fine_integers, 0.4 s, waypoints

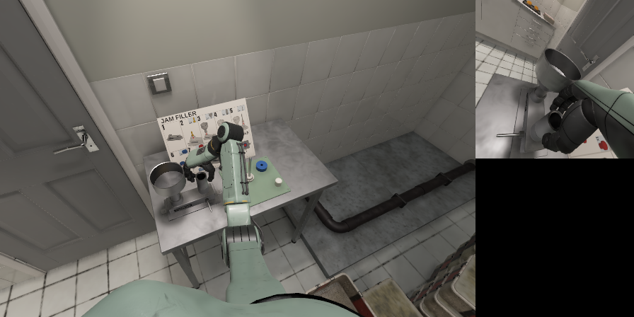R 362 537 145, 0 0 -100, -62 79 0, 50, tips 19 21 149, 31 90 150, 8 91 150, -13 48 80. Base. Head 45 48. Camera 87 56 853, 48 47 -74, 70 -71 0
36240,53687,14487,10261,-29678,-19,4970,1939,2149,14892,3079,8987,15008,793,9071,15010,-1343,4838,7971,0,0,0,7789,8366

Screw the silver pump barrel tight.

36147,53598,14585,10131,-29720,8,3998,1939,2749,14892,3079,8487,15008,793,8571,15010,-1343,4839,7982,6,-1,-1,7771,8367
